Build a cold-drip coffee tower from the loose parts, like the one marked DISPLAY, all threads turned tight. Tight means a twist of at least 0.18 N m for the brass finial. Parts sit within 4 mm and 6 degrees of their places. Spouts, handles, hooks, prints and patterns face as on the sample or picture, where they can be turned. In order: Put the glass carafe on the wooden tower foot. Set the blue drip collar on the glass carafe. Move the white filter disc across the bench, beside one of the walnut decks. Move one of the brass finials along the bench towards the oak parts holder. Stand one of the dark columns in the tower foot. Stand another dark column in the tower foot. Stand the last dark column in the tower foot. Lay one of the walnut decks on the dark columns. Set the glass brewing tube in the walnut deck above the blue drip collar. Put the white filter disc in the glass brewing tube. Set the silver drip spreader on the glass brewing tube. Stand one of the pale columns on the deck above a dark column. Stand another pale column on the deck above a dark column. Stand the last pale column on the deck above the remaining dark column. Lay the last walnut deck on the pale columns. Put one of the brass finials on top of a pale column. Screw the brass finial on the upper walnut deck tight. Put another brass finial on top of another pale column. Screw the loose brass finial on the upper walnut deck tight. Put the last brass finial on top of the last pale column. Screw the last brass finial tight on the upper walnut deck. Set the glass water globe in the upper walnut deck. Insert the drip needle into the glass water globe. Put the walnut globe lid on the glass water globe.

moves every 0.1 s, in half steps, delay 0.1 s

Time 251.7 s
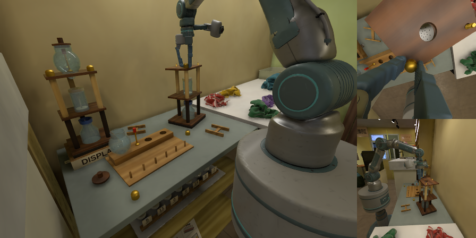C524 R510528476501600499600499509026e552442393

R495498487500612500500
R493498487500614500500
R491498490500614502500
R490498492500614502500
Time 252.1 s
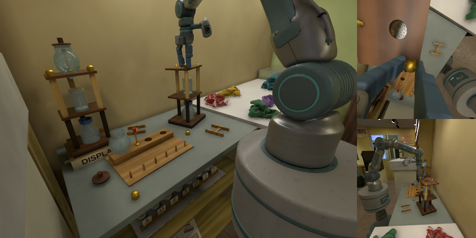C524 R509529473502600500569499427026e551441392

R488498495500614502500
R489498497500612502500
R489498499500612502500
R490498502500614502500
